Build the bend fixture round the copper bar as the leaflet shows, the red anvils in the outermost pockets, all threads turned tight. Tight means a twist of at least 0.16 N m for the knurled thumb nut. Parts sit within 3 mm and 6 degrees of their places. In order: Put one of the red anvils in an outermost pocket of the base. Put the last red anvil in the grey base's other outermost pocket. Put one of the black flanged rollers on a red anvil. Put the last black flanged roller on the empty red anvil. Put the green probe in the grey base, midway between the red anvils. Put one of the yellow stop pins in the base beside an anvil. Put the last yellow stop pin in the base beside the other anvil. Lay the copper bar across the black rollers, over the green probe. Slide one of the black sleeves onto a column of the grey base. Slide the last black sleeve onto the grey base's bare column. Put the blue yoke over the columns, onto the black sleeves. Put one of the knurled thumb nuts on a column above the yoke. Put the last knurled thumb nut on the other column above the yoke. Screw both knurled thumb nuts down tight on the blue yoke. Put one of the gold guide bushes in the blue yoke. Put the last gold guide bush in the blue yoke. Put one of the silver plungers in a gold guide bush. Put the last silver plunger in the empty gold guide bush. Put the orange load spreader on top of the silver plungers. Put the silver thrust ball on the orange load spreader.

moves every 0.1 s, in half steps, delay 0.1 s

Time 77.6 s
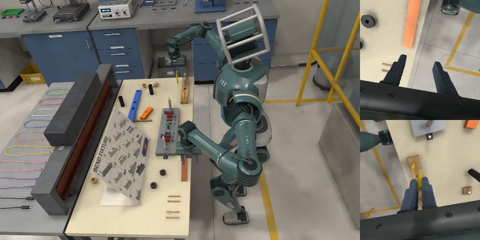C542 R473719589500600499400500506009e519674648 L491745445499600500600501497050e544694392

R455504400
R457510402e425478427
R462528411
R468556426
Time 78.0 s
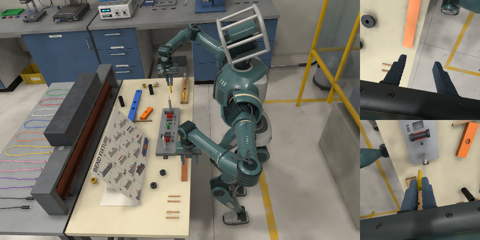C542 R464722567500600499400500506009e502670633 L491745444499600500600501497050e544694392

R477578450
R489584475
R496582492
R500574500
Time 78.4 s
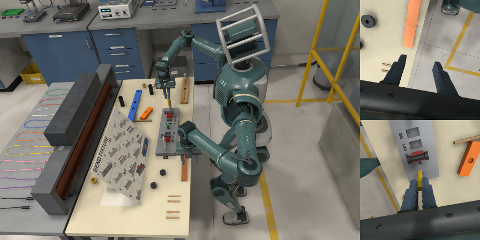C542 R460739560500600499400500506009e495678627 L491745445499600500600501497050e544694392

R500562503
R502548501e497514500
R502532501
hold
